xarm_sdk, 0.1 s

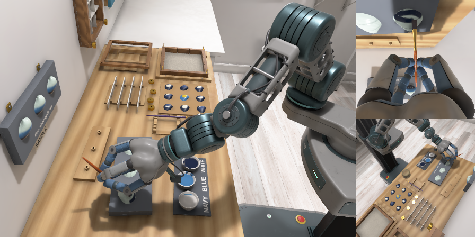R 719 199 114, 82 9 -56, 33 73 60, 13, tips 0 -15 157, 15 0 157, 0 17 157, -15 0 157. Base. Camera 563 620 670, 1 -77 -64, -99 -7 8
arm.set_servo_cartesian([719.3, 198.9, 113.6, 133.0, 34.5, 124.5])
arm.set_gripper_position(68)
arm.move_thumb(0.0, -15.2, 156.8)
arm.move_index(15.2, 0.0, 157.5)
arm.move_middle(0.0, 16.6, 156.5)
arm.move_ring(-14.6, 0.0, 157.2)
base.move(0.0, 0.0, 0.0)

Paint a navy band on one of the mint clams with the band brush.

arm.set_servo_cartesian([718.0, 212.0, 107.7, 133.0, 34.6, 124.4])
arm.set_gripper_position(0)
arm.move_thumb(0.0, -8.3, 153.1)
arm.move_index(2.3, -2.0, 150.6)
arm.move_middle(1.0, 6.7, 151.6)
arm.move_ring(-3.5, -2.0, 152.0)
